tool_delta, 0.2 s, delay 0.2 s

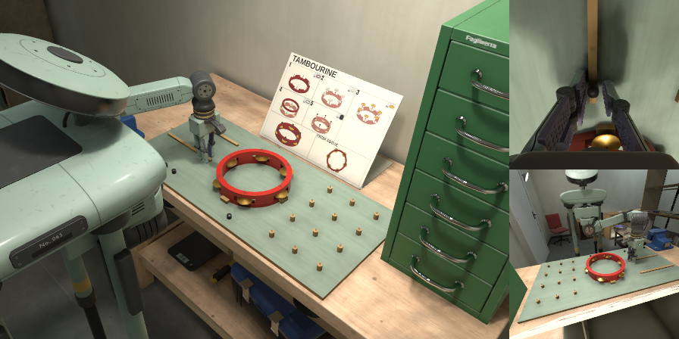R -142 899 1230, 0 100 1, 70 -1 72, 21. Base. Camera 929, 1 62 79, 100 -1 0

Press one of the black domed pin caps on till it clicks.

R500499496500500500501 B500500500
